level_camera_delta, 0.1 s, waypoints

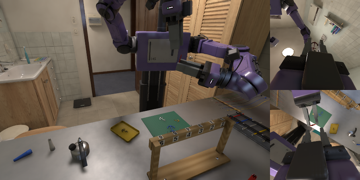R 141 51 475, 20 98 5, -50 14 -86, 34. L 169 127 481, -87 -17 46, -48 15 -86, 27. Camera 406, 0 43 90, 100 -1 0

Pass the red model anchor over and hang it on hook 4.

R509499507500500500500 L500492501503501507496
